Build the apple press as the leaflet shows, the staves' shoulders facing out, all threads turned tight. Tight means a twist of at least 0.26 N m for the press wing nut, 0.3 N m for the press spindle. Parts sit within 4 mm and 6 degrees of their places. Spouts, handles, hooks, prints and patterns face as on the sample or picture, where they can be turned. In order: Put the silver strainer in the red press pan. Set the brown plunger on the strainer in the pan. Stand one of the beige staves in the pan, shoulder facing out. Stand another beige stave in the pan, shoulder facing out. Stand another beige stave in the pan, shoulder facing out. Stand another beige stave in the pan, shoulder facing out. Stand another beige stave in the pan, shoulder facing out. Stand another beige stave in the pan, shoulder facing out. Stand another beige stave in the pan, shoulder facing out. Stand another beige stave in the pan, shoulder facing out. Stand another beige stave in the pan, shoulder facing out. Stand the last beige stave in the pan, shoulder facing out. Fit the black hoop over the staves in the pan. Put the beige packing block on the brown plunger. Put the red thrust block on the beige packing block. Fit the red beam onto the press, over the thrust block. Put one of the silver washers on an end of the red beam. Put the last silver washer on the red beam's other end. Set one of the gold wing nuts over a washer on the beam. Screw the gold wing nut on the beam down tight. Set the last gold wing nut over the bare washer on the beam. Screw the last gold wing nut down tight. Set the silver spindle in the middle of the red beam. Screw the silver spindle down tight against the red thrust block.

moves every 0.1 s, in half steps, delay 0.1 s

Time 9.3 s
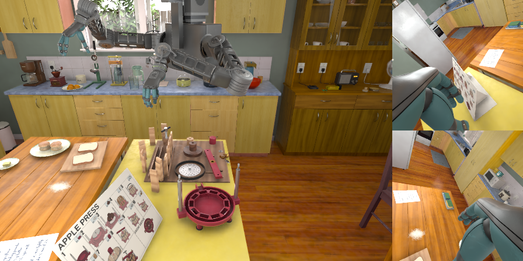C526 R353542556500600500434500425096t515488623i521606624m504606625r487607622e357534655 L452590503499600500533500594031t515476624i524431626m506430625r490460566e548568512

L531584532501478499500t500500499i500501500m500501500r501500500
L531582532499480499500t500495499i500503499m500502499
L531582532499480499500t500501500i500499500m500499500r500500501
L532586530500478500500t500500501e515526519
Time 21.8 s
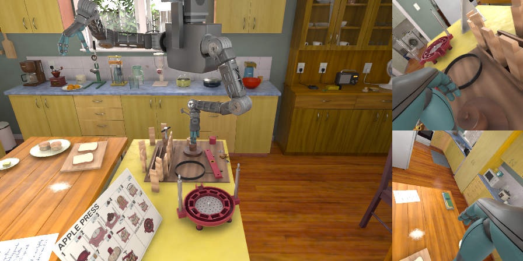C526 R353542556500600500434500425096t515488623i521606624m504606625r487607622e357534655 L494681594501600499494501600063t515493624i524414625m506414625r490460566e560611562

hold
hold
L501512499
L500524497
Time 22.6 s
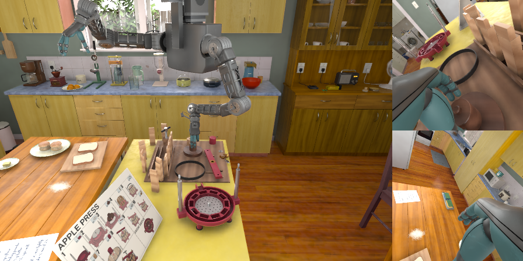C526 R353542556500600500434500425096t515488623i521606624m504606625r487607622e357534655 L494689594500600500494500600063t515493624i524414625m506414625r490460566e559612564

L499508499
hold
hold
L500500500t500494500i500505500m500505500
hold
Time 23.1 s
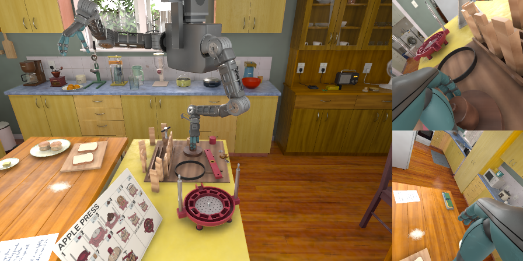C526 R353542556500600500434500425096t515488623i521606624m504606625r487607622e357534655 L493690594500600500494500600063t515493624i524414625m506414625r490460566e558613564

Lt500494500i500505500m500505500
Lt500495500i500505500m500505500
Li500505500m500505500
Lt499496500i500505500m500505500
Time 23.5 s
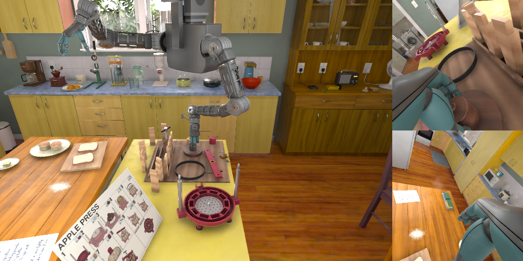C526 R353542556500600500434500425096t515488623i521606624m504606625r487607622e357534655 L493691594500600500494500600050t516486624i524420625m506420625r490460566e558613564

Lt499496500i500505500m500505500
Lt500496500i500505500m500505500
Lt500499500i500501500m500501500
Lt501489498i499505499m500505498r500499499
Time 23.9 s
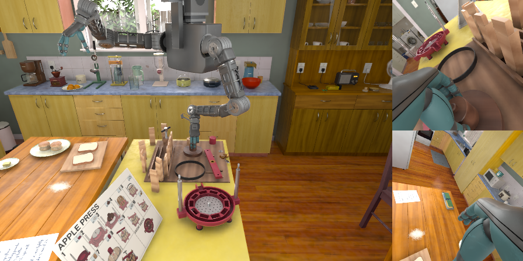C526 R353542556500600500434500425096t515488623i521606624m504606625r487607622e357534655 L493690594500600500494500600043t515483625i524426626m506425626r490460566e558613564

Lt502477495i499509498m500509497r500500497
Lt502471492i498513497m500513496
Lr500500497
L501494499t502471492i498515496m499515495r500500497
L500484497
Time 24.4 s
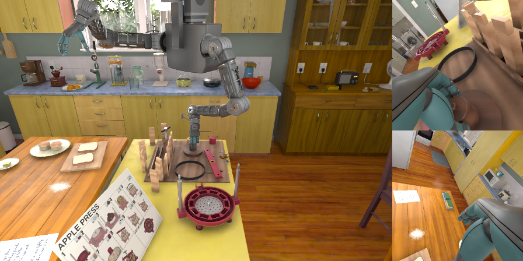C526 R353542556500600500434500425096t515488623i521606624m504606625r487607622e357534655 L493691594500600500494500600039t515481624i524426625m506426625r490460563e558613564

L502468490500498500500r500500497
L503456477
L508452453500496500500i499515497r500499497
L511456428500496500500
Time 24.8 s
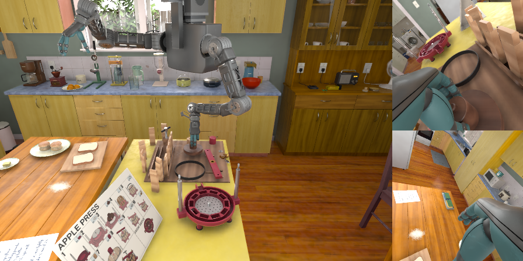C526 R353542556500600500434500425096t515488623i521606624m504606625r487607622e357534655 L494685591500600500493500600039t515481624i523427625m505427625r490460559e560611562

L516464401500494500500e534452434
L520472383500494500500r500499499e535442427
L520476374500494500500e536436434
L520478374500492500500e536434443
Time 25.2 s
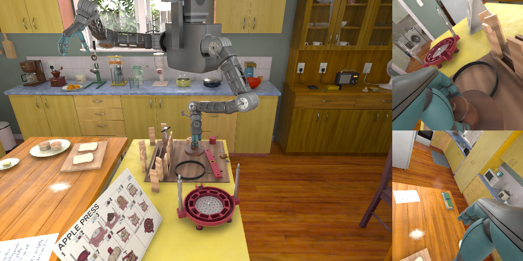C526 R353542556500600500434500425096t515488623i521606624m504606625r487607622e357534655 L497677572500600500489500599039t515481624i524427625m505427625r490459557e567602549

L520480374500492500500m501514496r500499499e530432448
L520482372497492500500e526432452
L520482374497492500500
L520482377500494500500
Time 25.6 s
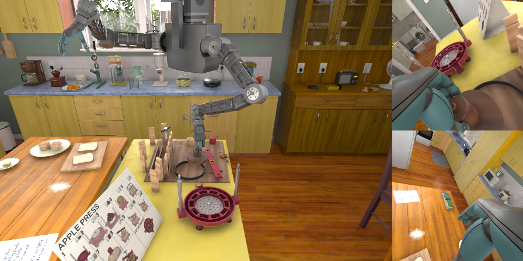C526 R353542556500600500434500425096t515488623i521606624m504606625r487607622e357534655 L502673544500600500484500599039t515481624i525427625m506427625r490457556e574587537

L522484376500494500500
L522486373500492500500
L520488374500492500500
L520492374497494500500
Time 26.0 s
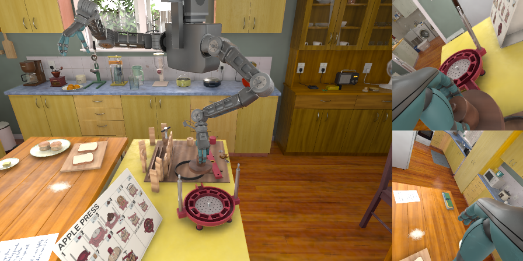C526 R353542556500600500434500425096t515488623i521606624m504606625r487607622e357534655 L506670518500600500479500598039t515481624i525427625m507427625r490457556e578575531

L520494374497494500500
L522496373500492500500
L522496373500492500500
L520498377497492500500e482498484
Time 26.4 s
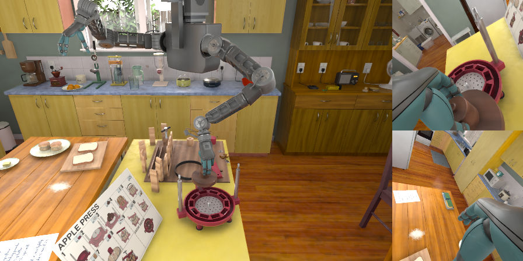C526 R353542556500600500434500425096t515488623i521606624m504606625r487607622e357534655 L510670490500600500474500596039t515481624i525427625m507427625r490457556e578569528

L517502389497494500500
L516506404500496500500
L511510437500496500500t504471492
L506508463
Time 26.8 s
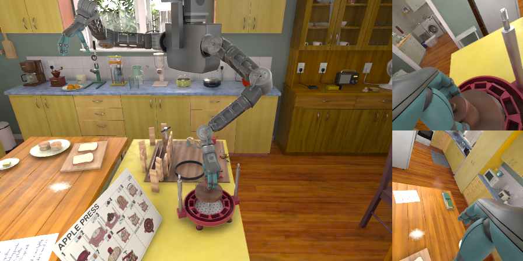C526 R353542556500600500434500425096t515488623i521606624m504606625r487607622e357534655 L514671466500600500469500595039t515481624i525427625m507427625r490457556e574571525

hold
L501500496
hold
hold
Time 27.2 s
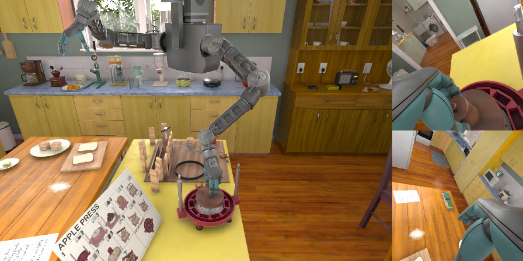C526 R353542556500600500434500425096t515488623i521606624m504606625r487607622e357534655 L515672461500600500468500595039t516481624i525427625m507427625r490457556e572572525

L497508500
L496518501501500499500
L494524503
L497524500
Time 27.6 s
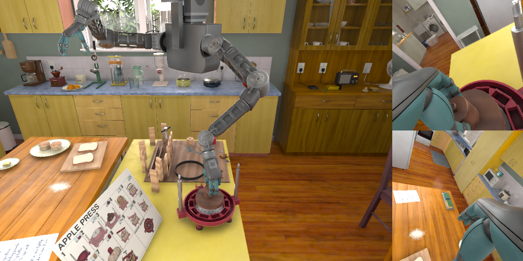C526 R353542556500600500434500425096t515488623i521606624m504606625r487607622e357534655 L515674462501600500468500595039t516481624i525427625m507427625r490457556e571574525

L499520499
L500518500
L501520499
L500520500
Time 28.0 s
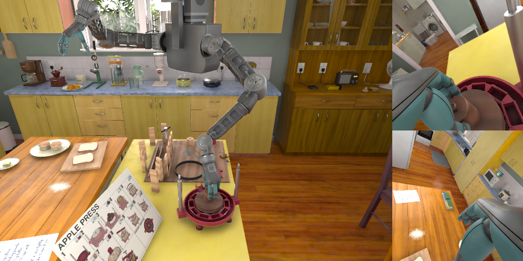C526 R353542556500600500434500425096t515488623i521606624m504606625r487607622e357534655 L514679462501600500468500595039t516481624i525427625m507427625r490457556e569577526

L499516501
L501510499
hold
hold
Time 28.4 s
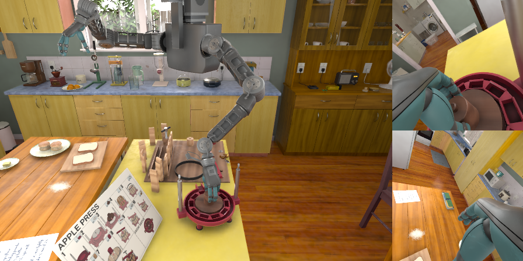C526 R353542556500600500434500425096t515488623i521606624m504606625r487607622e357534655 L514682462501600500468500595039t516481624i525427625m507427625r490457556e567579526

hold
Lt501485497i498508498m500507498
Lt500501500i500501500m500501500
Lt500502500i500498500m500498500
Lt500503500i500496500m500496500
L499502501t500507500i500491500m500491500r500501502
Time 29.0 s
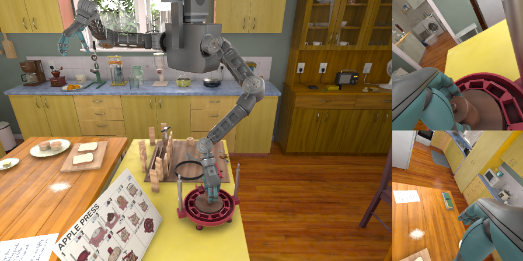C526 R353542556500600500434500425096t515488623i521606624m504606625r487607622e357534655 L514682462501600500468500595044t516484624i525425625m507425625r490457556e567579526

Li499492500m500492500r500501505
Lt500504500i499495500m500496500r500501506
Lt499500500i499499500r500501506
L500496500r500501505
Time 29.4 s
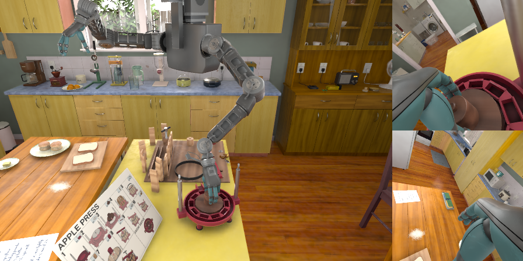C526 R353542556500600500434500425096t515488623i521606624m504606625r487607622e357534655 L514683462501600500468500595057t516490624i524417625m507418625r490459561e567579526

L500488500
L501476499r500501502
L500462500
L493454504500502500500r500500501
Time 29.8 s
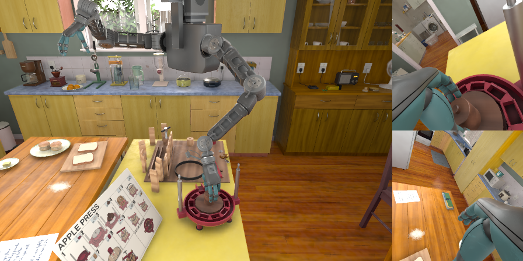C526 R353542556500600500434500425096t515488623i521606624m504606625r487607622e357534655 L514679462501600500468500595056t515489624i524417625m507418625r490460565e568578526

L479452512500506500500
L456458523500512500500t500488500i500512500m500512500
L432470536500518500500e492494491
L410484548501524501500t500497500i500504500m500503500
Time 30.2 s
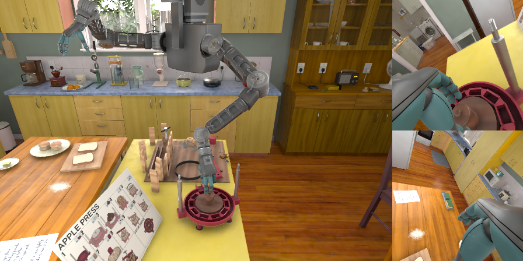C526 R353542556500600500434500425096t515488623i521606624m504606625r487607622e357534655 L508670465501600500474501597044t515483625i524424626m507424626r490460566e571573525

L400490555501528501500t501492499i500503499m500504499r500500499
L399494556501528499500t500497500i500503500m500503500r500500499
L400494555500528500500r500501500
L402492554500528500500t501492498i500505499m499505499r500500499
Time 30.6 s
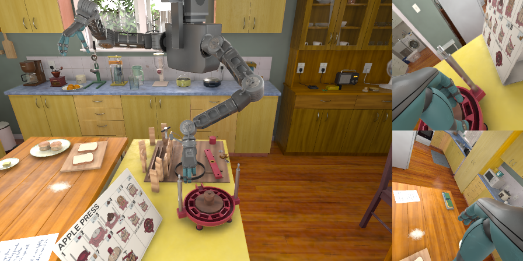C526 R353542556500600500434500425096t515488623i521606624m504606625r487607622e357534655 L487667477501600500494500600031t515476624i524429625m507430625r490460565e566577524

L400492555500528500500t500499500i500501500m499500500r500500501e453526495
L397494555501528501500t500502500i500499500m500499500e448526495
L397496555501528501500r500500501e445528498
L406502552500526500500e443530502
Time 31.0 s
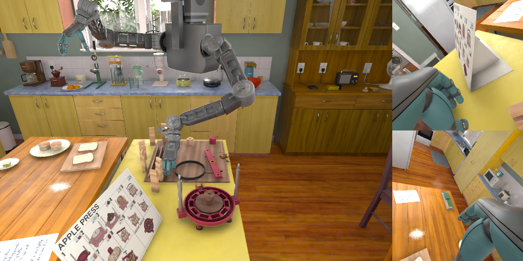C526 R353542556500600500434500425096t515488623i521606624m504606625r487607622e357534655 L465666489500600500515500599029t515475624i524431625m506431625r490460566e556584523

L414508547500524500500e446526505
L434512536501518501500e456520504
L456512523501512501500
L476508512500508500500
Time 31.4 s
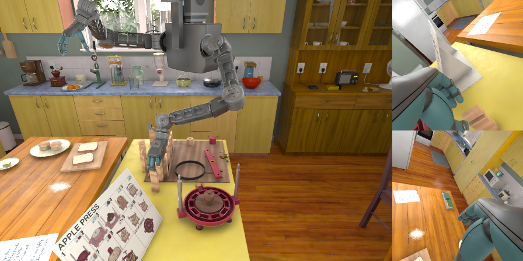C526 R353542556500600500434500425096t515488623i521606624m504606625r487607622e357534655 L448667498500600501530499595031t515477624i524430625m506430625r490460566e544589524

hold
L499502501
hold
hold
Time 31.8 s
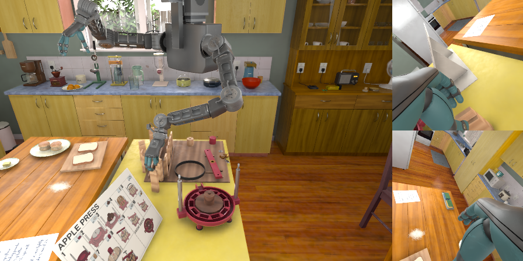C526 R353542556500600500434500425096t515488623i521606624m504606625r487607622e357534655 L446668499500600500533499594031t515477624i524430625m506430625r490460566e542590524

L501506499
L503514500499498501500
L503528500500496503500
L501538501
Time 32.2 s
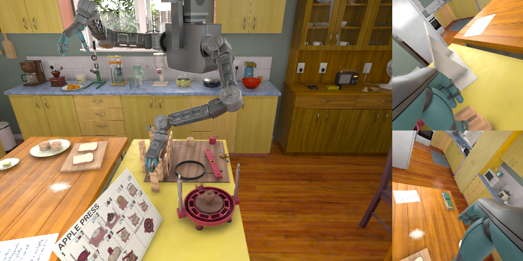C526 R353542556500600500434500425096t515488623i521606624m504606625r487607622e357534655 L447670499500600500532500595031t515477624i524430625m506430625r490460566e542591525

L501540499500498500500
L501538501
L500526500
L500514500
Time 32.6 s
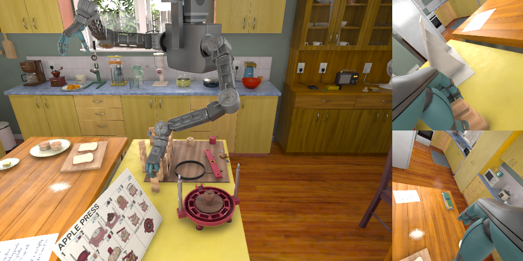C526 R353542556500600500434500425096t515488623i521606624m504606625r487607622e357534655 L447679499499600500531500595031t515477624i524430625m506430625r490460566e540594527

hold
hold
hold
Lt500496500i500505500m500505500
hold
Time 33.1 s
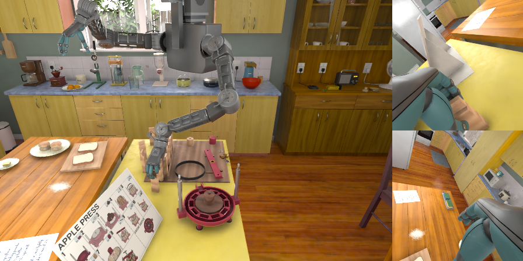C526 R353542556500600500434500425096t515488623i521606624m504606625r487607622e357534655 L447680499499600500531500595031t515476624i524430625m506431625r490460566e539595528

Lt500496500i500505500m500505500
Lt500497500i500505500m500505500
Lt500497500i500505500m500505500
Lt500497500i500505500m500505500
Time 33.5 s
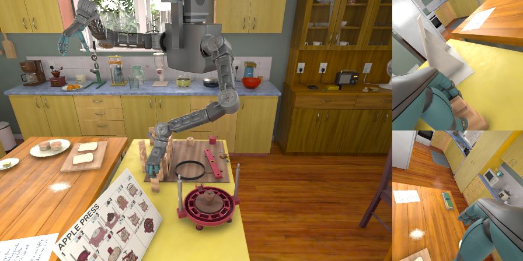C526 R353542556500600500434500425096t515488623i521606624m504606625r487607622e357534655 L447679499499600500531500595019t515472624i524437625m506438625r490460566e539595528

Lt500497500i500505500m500505500
Lt500501500i500505500m500501500
Lt500495499i500502499m500502499r500500499
Lt501489497i499503498m500503498r500500497
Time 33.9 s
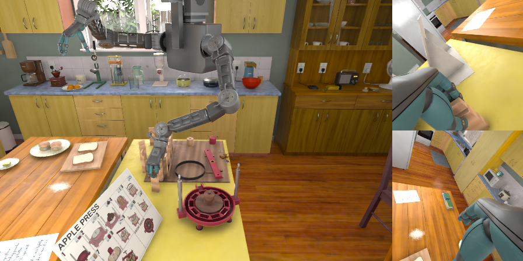C526 R353542556500600500434500425096t515488623i521606624m504606625r487607622e357534655 L447679499499600500531500595016t515472625i524442626m506441626r490460566e539595528

Lt501484496i499504498m499506497
L501496499500498500500i499505498r500500497
L507488496501494501500i499507498m499507497r500500497
L519480488500480503500r500500497
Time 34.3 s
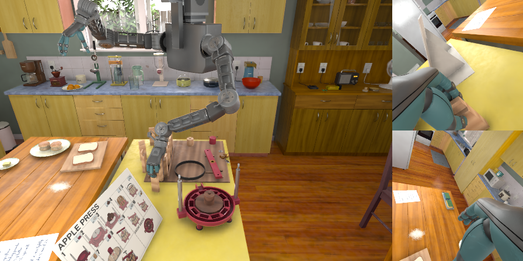C526 R353542556500600500434500425096t515488623i521606624m504606625r487607622e357534655 L447679499499600500530500596013t515469624i524441625m506441625r490460563e539595528

L533472476500462503500r500500497e513492496
L551466464500440506500e517492497
L569462450498422507500m500507497r500499497e517496500
L579464449498414507500
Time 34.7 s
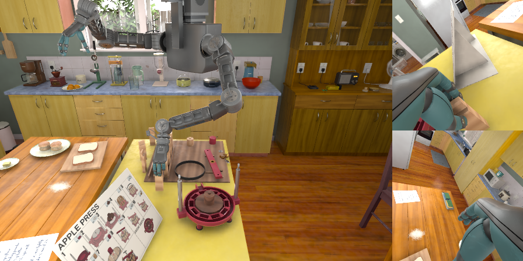C526 R353542556500600500434500425096t515488623i521606624m504606625r487607622e357534655 L456673493495600500496500600013t515469624i524441625m506441625r490460559e543593527

L579462446498410507500
L583462445496408507500r500499499
L584464443494406506500
L584466443494404506500e492498497
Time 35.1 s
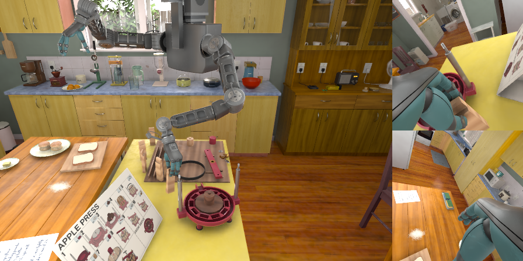C526 R353542556500600500434500425096t515488623i521606624m504606625r487607622e357534655 L473665481492599493434500576013t515469624i524441625m506441625r490458557e545594528

L580468445493406504500r500499499e485496493
L571472450493416501500
L560482458494428500500
L543488470496448501500
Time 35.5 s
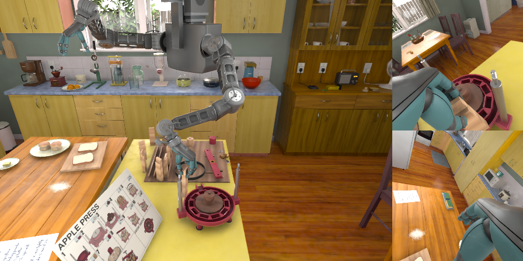C526 R353542556500600500434500425096t515488623i521606624m504606625r487607622e357534655 L489659469496599485402499520013t515469624i524441625m506441625r490457556e543594527

L527494482497468500500
L513496490499486499500
hold
hold
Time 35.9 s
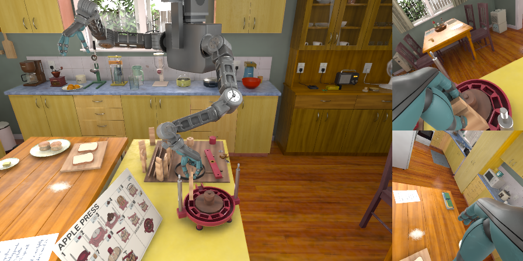C526 R353542556500600500434500425096t515488623i521606624m504606625r487607622e357534655 L495657466500599483400500499013t515469624i524441625m506441625r490457556e540594527

hold
L501520501497502500500
L501538501
L501538504500502500500
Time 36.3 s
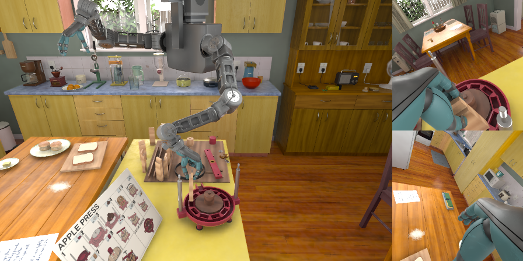C526 R353542556500600500434500425096t515488623i521606624m504606625r487607622e357534655 L495660466500598482400500500013t515469624i524441625m506441625r490457556e540594527

L499524501500502500500
L501516499
L500514500
L500508503
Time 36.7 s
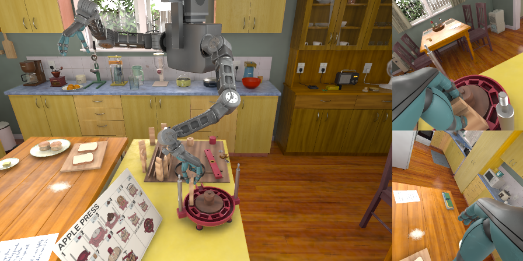C526 R353542556500600500434500425096t515488623i521606624m504606625r487607622e357534655 L495665466500598482400500500013t515469624i524441625m506441625r490457556e538596529

L500506506
L500502506
L500502506
L500504497506500500500
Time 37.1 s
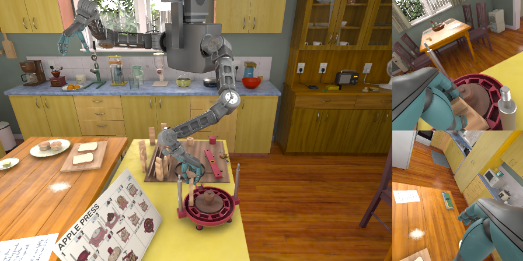C526 R353542556500600500434500425096t515488623i521606624m504606625r487607622e357534655 L495667467500598482400500501013t515469624i524441625m506441625r490457556e538596529

L502506487511500500500
L499508479514500500500
L499510479517500500500
L499512479517500500500
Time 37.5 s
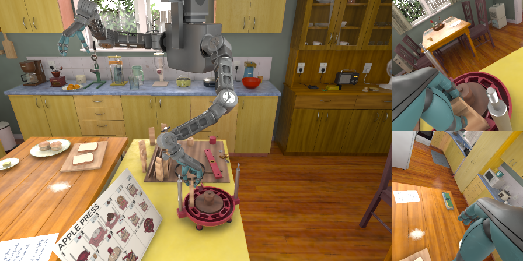C526 R353542556500600500434500425096t515488623i521606624m504606625r487607622e357534655 L495668464500600490400500500013t515469624i524441625m506441625r490457556e535596528

L500512480514500500500i498508497
L502508490508500500500
L500502497
hold
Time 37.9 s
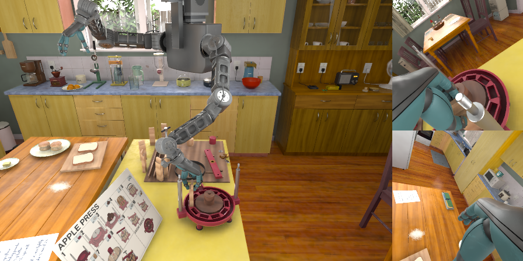C526 R353542556500600500434500425096t515488623i521606624m504606625r487607622e357534655 L495670462500600499400500500013t515469624i523441625m506441625r490457556e528593526

hold
Lt501489497i499505498m500505498
Lt500496499i500502499m500502499
Lt500501500i500499500m500499500
Lt500503500i500497500m500497500
Lt500504500i500496500m500496500
hold
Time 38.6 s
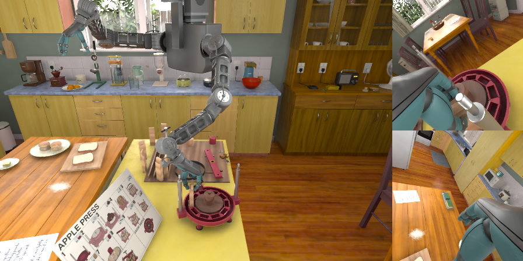C526 R353542556500600500434500425096t515488623i521606624m504606625r487607622e357534655 L495670462500600499400500500018t515472624i523439625m506439625r490457556e528593526

Lt501500500i500497500m500496500r500501503
Lt500499500i500498500r500501505
Li500498500r500501505
L500492500r500501506
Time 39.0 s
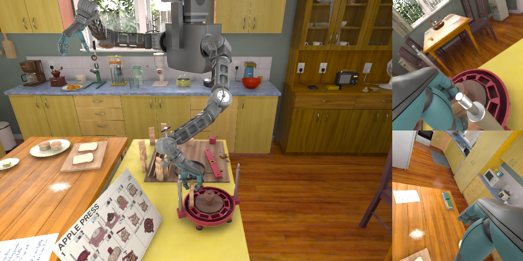C526 R353542556500600500434500425096t515488623i521606624m504606625r487607622e357534655 L495670462500600499400500500023t515473624i523435625m506435625r490458560e528593526

L499482501r500501505
L500466506500504500500
L503454514500510500500t500504500i500496500m500496500e545492495
L505454537500528500500r500500501e575494500
